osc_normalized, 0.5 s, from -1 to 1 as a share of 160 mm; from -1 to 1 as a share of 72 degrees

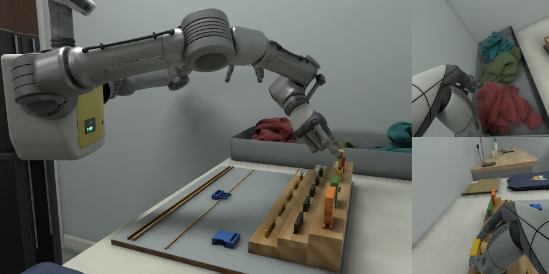R 775 -191 139, 64 -29 -71, -43 -90 -1, 16, tips 15 27 134, 18 70 135, 7 49 67, -11 47 60. L 591 325 294, 0 0 -100, -100 0 0, 104, tips 9 10 133, 25 -112 135, 6 -113 135, -11 -113 131. Base. Camera 490 -986 329, -3 98 -19, 100 3 0

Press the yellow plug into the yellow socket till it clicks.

[0.002, 0.002, -0.001, 0.000, 0.000, -0.004, 0.94, -0.013, -0.092, 0.044, -0.024, 0.090, 0.047, 0.000, 0.006, -0.002, 0.000, 0.004, 0.001, 0.000, 0.001, 0.000, 0.000, 0.000, 0.000, -1.00, 0.000, 0.000, 0.000, 0.000, 0.000, 0.000, 0.000, 0.000, 0.000, 0.000, 0.000, 0.000, 0.000, 0.000, 0.000]
